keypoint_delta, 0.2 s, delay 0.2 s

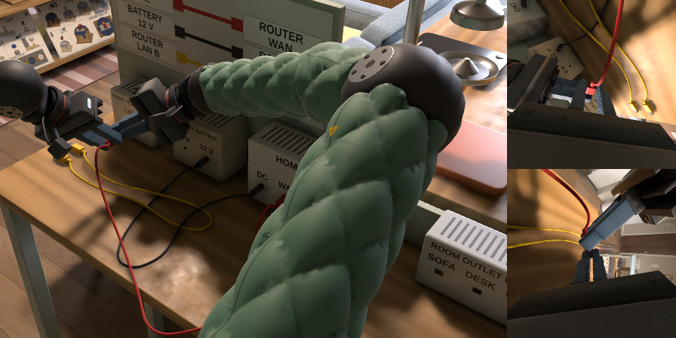R -241 617 945, -86 50 12, -50 -87 7, 7. L -252 616 914, 52 74 43, -84 52 13, 19. Base. Camera 721, 1 60 80, 100 -1 0

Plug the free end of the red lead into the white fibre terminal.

R500501500509514499492485502 L501500500516490496483510501 B500500500
